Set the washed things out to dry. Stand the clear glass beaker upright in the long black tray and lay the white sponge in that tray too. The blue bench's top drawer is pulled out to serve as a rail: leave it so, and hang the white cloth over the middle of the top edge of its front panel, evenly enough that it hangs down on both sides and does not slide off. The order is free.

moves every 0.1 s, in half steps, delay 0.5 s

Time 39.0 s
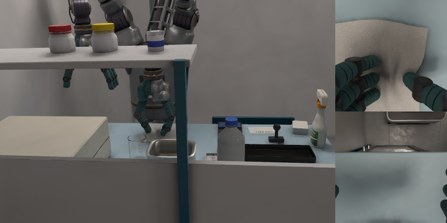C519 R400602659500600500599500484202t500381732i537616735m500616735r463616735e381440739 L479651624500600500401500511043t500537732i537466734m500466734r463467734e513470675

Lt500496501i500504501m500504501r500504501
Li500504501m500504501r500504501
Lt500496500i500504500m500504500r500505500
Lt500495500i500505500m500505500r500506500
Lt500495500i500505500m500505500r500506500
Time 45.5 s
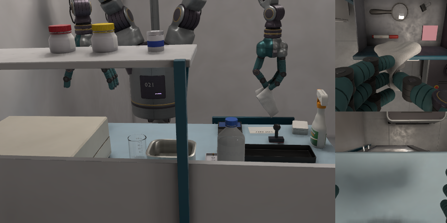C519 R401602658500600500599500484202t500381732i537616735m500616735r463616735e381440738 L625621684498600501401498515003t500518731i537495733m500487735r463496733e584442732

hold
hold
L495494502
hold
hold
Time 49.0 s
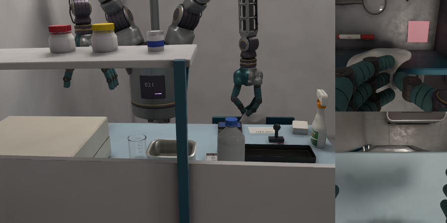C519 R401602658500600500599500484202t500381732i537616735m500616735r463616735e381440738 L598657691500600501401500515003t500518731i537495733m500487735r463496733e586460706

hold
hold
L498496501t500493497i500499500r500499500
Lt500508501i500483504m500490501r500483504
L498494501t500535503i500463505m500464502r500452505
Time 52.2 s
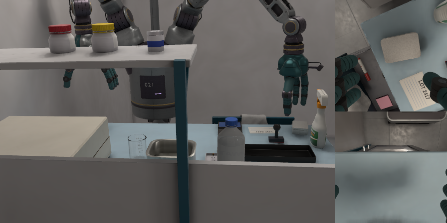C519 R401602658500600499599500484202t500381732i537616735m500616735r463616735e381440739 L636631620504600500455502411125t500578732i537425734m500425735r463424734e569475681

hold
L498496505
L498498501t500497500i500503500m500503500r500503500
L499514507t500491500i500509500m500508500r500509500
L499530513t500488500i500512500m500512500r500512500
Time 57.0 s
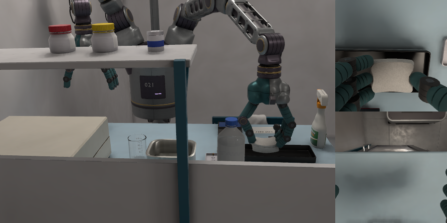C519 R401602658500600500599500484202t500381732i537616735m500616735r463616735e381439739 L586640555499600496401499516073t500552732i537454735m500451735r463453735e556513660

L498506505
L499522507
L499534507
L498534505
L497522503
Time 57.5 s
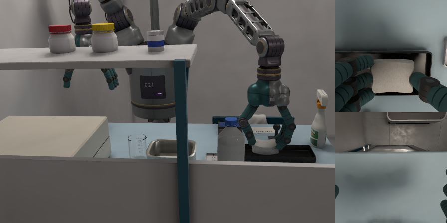C519 R401602658500600500599500484202t500381732i537616735m500616735r463616735e381439739 L586641554499600494401500516073t500552732i537454735m500451735r463453735e556512660

hold
L497502503i500499500r500501499
hold
hold
L499500503t500498500i500499500m500502500r500500499
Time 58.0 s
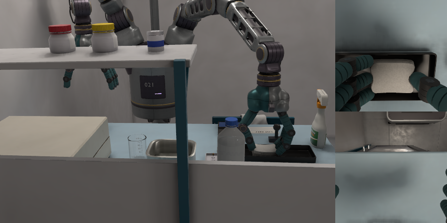C519 R401602658500600500599500484202t500381732i537616735m500616735r463616735e381439739 L586647555499600494401500516073t500552732i537454735m500451735r463453735e557515659

L499494503t500503500i500493500m500496500r500495500
L497468503498494501500t500511500i500485500m500489500r500487500
L491438504497488499500t500514499i500482500m500486499r500484500
L477408504495480498500t500513499m500488499r500487500
L459398506494476496500t500508500m500493500
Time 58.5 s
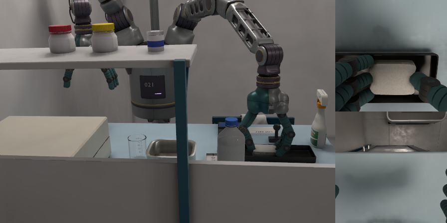C519 R401602659500600500599500484202t500381732i537616735m500616735r463616735e381439739 L586648555499600493401500516074t500553732i537454734m500451735r463453735e556516659

L433406508494474496500t500503500m500498500
L412426509497474497500
L398446507497476497500
L391462506497478497500
L387470507497478497500
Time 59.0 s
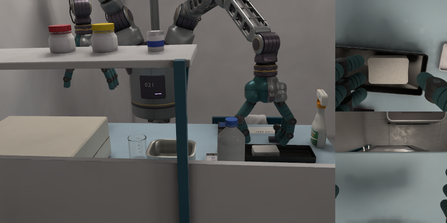C519 R401602659500600500599500484202t500381732i537616735m500616735r463616735e381439739 L582632555501599489400501502104t500567732i537436734m500435734r463436734e552498663

L385472508497478497500
L385472508497480497500
L386476510497480497500
L387480507497480497500
L387486507497478497500
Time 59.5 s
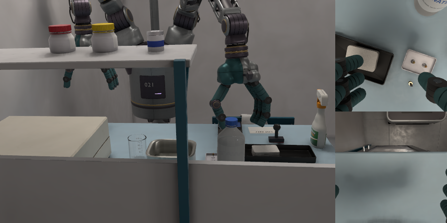C519 R401602658500600500599500484202t500381732i537616735m500616735r463616735e381440738 L556619556506599484402503478105t500568732i537435734m500435734r463435734e532480668

L387490507497478497500
L385494508494480496500
L385496508494480496500
L386498510495480498500
L389502506495480498500
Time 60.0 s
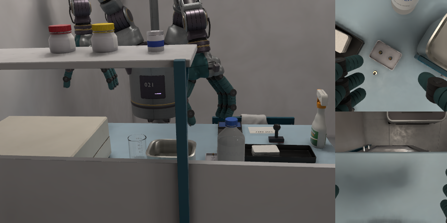C519 R401602659500600500599500484202t500381732i537616735m500616735r463616735e381439739 L525614557512598482409503458105t500568732i537435734m500435734r463435734e507475672

L389506506495480498500
L389508506494480496500
L390508508494480496500
L394510508495480498500
L406514505493482499500
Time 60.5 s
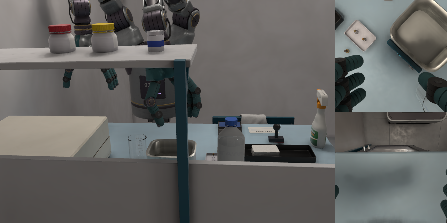C519 R400602659500600500599500484202t500381732i537616735m500616735r463616735e381439739 L497614558518596480419503442105t500568732i537435734m500435734r463435734e487478676

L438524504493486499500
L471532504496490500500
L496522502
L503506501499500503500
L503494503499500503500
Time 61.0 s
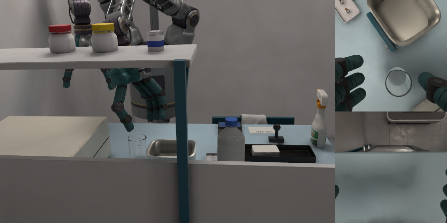C519 R400602659500600500599500484202t500381732i537616735m500616735r463616735e381439739 L467616559525595480433502426105t500568732i537435734m500435734r463435734e465491680

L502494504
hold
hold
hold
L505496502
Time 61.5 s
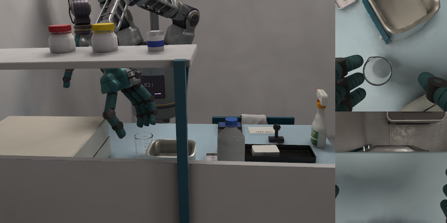C519 R400602659500600500599500484202t500381732i537616735m500616735r463616735e381439739 L461622559527594479438501422105t500568732i537435734m500435734r463435734e458500680

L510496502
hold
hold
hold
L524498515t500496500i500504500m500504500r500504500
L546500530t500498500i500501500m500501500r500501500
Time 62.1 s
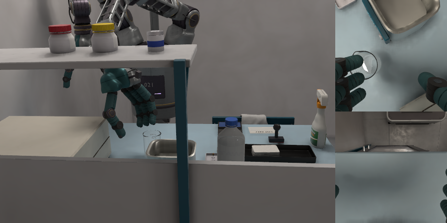C519 R400602659500600500599500484202t500381732i537616735m500616735r463616735e381439739 L461622559527594479438500422105t500568732i537435734m500435734r463435734e459499681

L560500536t500495500i500503500m500502500r500503500
L559500537i500503500m500503500r500503500
L547516531i500502500m500502500r500502500
L531536521i500502500m500502500r500502500
L516554510t500497500
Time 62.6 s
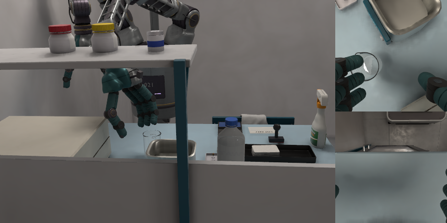C519 R400602658500600500599500485202t500381732i537616735m500616735r463616735e381439739 L465622561527594479438501422102t500567732i537437734m500436734r463436735e459495682

L507560506t500499500
L503556501m500501500
L503544503t500501500
L502524505
L502504504
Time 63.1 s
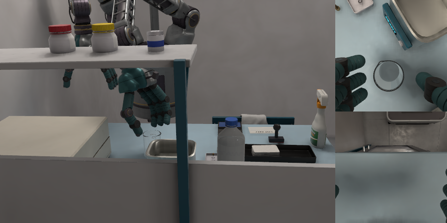C519 R400602659500600500599500484202t500381732i537616735m500616735r463616735e381439739 L476628569526594479438500422097t500563732i537439734m500438734r463439735e460490684

L501494502
hold
hold
hold
L501496502
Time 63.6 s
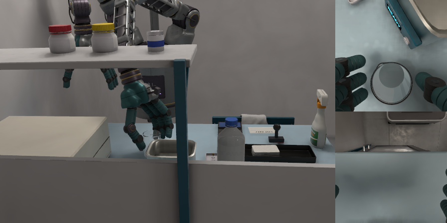C519 R400602658500600500599500484202t500381732i537616735m500616735r463616735e381439739 L477641569527594480438501422095t500563732i537440734m500439734r463439735e459497681

hold
L501496502
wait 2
Lt500494500i500505500m500506500r500506500
Lt500489500i500511500m500511500r500511500
Lt500488500i500512500m500512500r500512500
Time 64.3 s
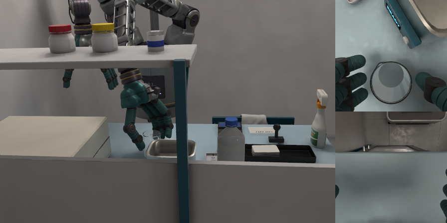C519 R400602659500600500599500484202t500381732i537616735m500616735r463616735e381439739 L476640569527594479438500422095t500563732i537440734m500439734r463439735e459497681

Lt500488500i500512500m500512500r500512500
Lt500488500i500512500m500512500r500512500
Lt500499500i500501500m500501500r500501500
Lt500498499i500499500m500500499r500499500
Lt500495498i500499499m500503499r500499499
Lt500491498i500503499m500505499r500503499
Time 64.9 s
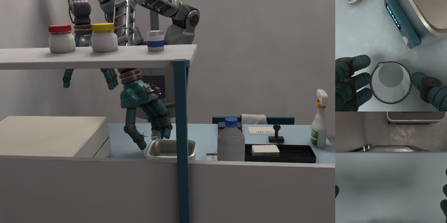C519 R400602659500600500599500484202t500381732i537616735m500616735r463616735e381439739 L476640569527594479438500422075t500553732i537450734m500450735r463450735e459497681

L501496502
Lt500492499i500503500m500508499r500504500
Li500503500m500509499
Lt500492499i500503500m500510499r500503500
Lm500511499r500502500
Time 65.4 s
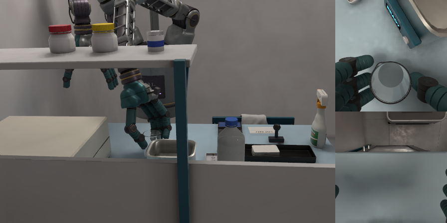C519 R400602659500600500599500484202t500381732i537616735m500616735r463616735e381439739 L476640569527594479438501422066t500547731i537456734m500452734r463456734e459497681

Li500502500m500512498r500502500
L506482504t500492498i500502500r500502500
L510456508
L525432513500498500500e519454509
L552420514500496500500
L581434509501494502500
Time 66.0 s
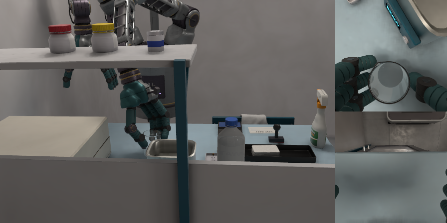C519 R400602659500600500599500484202t500381732i537616735m500616735r463616735e381439739 L476640569527594479438501422065t500545732i537461734m500452735r463461734e459497681

L600458503503494501500
L612478500
L613484497502496499500
L613484497
L610484496499496498500
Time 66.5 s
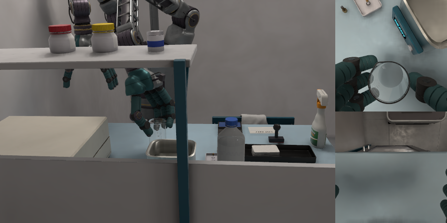C519 R400602659500600500599500484202t500381732i537616735m500616735r463616735e381439739 L484626571527594479439500421065t500545732i537462733m500452735r463462734e462486685

L610486496499494498500
L609488494
L612490491500496500500
L611492489500496500500
L612492487499496498500
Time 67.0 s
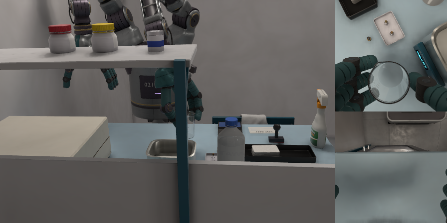C519 R400602658500600500599500484202t500381732i537616735m500616735r463616735e381439739 L513621571527594481441500419065t500545732i537462733m500452735r463462734e477477681

L609494484499496498500
L608496482499496498500e572520470
L607496480497496499500e574524469
L608498477497496499500e568530471
L606500476498496501500e567538470
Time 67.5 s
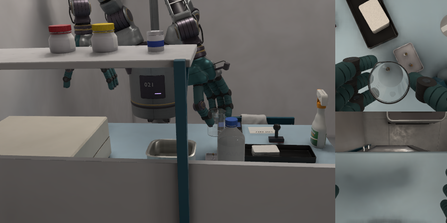C519 R401602659500600500599500484202t500381732i537616735m500616735r463616735e381439739 L543620568528594482445501417065t500545732i537462733m500452735r463462734e493475676

L607502474
L606504472497498499500
L606504472497496499500
L603504471m500513498
L600510473495498498500
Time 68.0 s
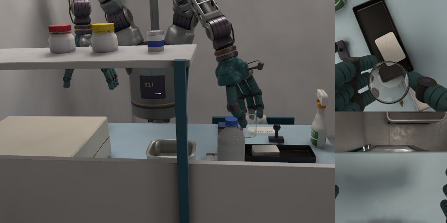C519 R401602659500600500599500484202t500381732i537616735m500616735r463616735e381439739 L572620563529594484448502415065t500545732i537462733m500452735r463462734e512480669

L590518475495498498500
L565528484496498500500
L533536491
L508530499
hold
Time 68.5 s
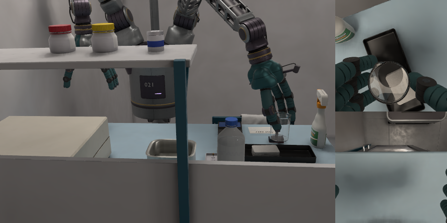C519 R401602658500600499599500484202t500381732i537616735m500616735r463616735e381439739 L601623555529595486451502413065t500545732i537462733m500452735r463462734e531493662

L495494502497500497500
L496492502
hold
hold
hold
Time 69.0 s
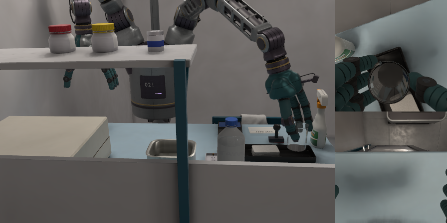C519 R401602658500600500599500484202t500381732i537616735m500616735r463616735e381439739 L613631551529595485452501412065t500545732i537462733m500452735r463462734e543506658

L493494503
hold
hold
hold
L499494503
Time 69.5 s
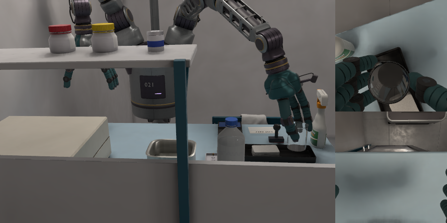C519 R401602658500600500599500484202t500381732i537616735m500616735r463616735e381439739 L613631551530594484452500412065t500545732i537462733m500452735r463462734e542505659

hold
L501508506
L503526512
L505532511
L502524505
L500514504
L497508503
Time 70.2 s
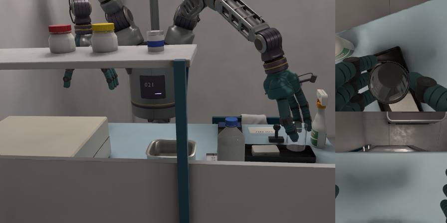C519 R401602658500600500599500484202t500381732i537616735m500616735r463616735e381439739 L612631551530594484452500412065t500545732i537462733m500452735r463462734e541505659

hold
L499496503
Lt500492499m500514497
hold
hold
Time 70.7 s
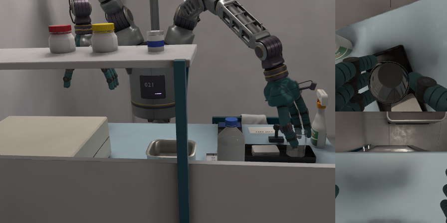C519 R401602658500600500599500484202t500381732i537616735m500616735r463616735e381439739 L613638553530594484452501412065t500545732i537462733m500452735r463462734e542508658

hold
hold
L500494504
hold
hold
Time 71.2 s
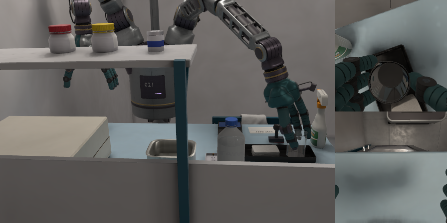C519 R401602658500600500599500484202t500381732i537616735m500616735r463616735e381439739 L613639553530594484452500412065t500545732i537462733m500452735r463462734e542509657

hold
Lt500495499m500508498
L499492503t500499500m500501500
Lt500501500i500499500m500499500r500499500
L497486503t500502500i500498500m500499500r500498500
L497464503t500502500i500497500m500499500r500497500
L499434503t500503500i500496500m500498500r500496500
L499408503t500507499i500490500m500494499r500490500
L495396504t500512500i500485501m500489500r500484501
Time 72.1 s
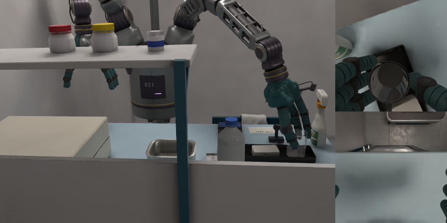C519 R401602658500600500599500484202t500381732i537616735m500616735r463616735e381439739 L613639553530594484452500412067t500546732i537462733m500450735r463462734e542508658

L483396516t500516500i500482501m500485500r500481501
L468404532t500515500i500483501m500486500r500483501
L446424551i500489500m500493499r500490500
L431442566m500499500
L427456571m500502500
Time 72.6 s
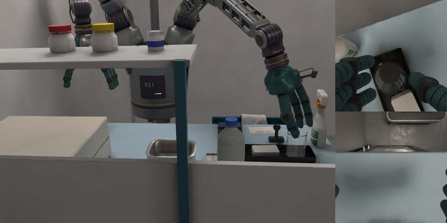C519 R401602659500600500599500484202t500381732i537616735m500616735r463616735e381439739 L613622553530594483452500412080t500553732i537452734m500445735r463452734e540497661

L433460565m500502500r500499500
L446470551
L464478536
L482490519
L495496509
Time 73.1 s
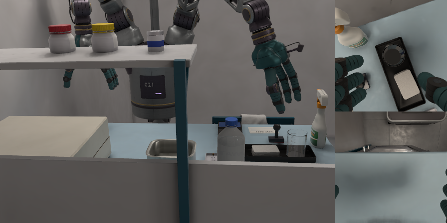C519 R401602659500600500599500484202t500381732i537616735m500616735r463616735e381439738 L599603566530594482452498413106t500567732i537435735m500433735r463435735e528473672

hold
hold
hold
hold
hold
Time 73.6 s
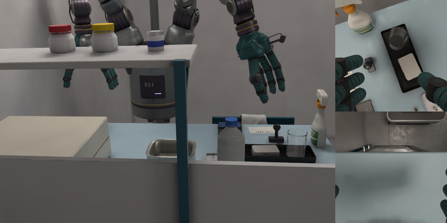C519 R401602659500600500599500484202t500381732i537616735m500616735r463616735e381439738 L591599574530594483452500412105t500568732i537435735m500434735r463435735e522464678

hold
hold
L499496503
hold
hold
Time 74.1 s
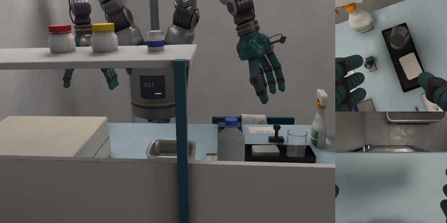C519 R401602659500600500599500484202t500381732i537616735m500616735r463616735e381439739 L591599574530594484452500412105t500568732i537435735m500434735r463435735e522465678

hold
hold
hold
hold
hold
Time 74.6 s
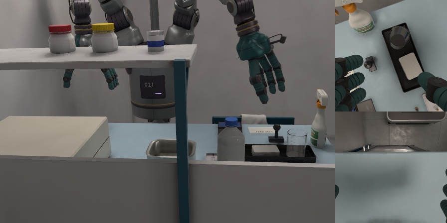C519 R401602659500600500599500484202t500381732i537616735m500616735r463616735e381439739 L591599574530594484452500412105t500568732i537435735m500434735r463435735e522465678

done
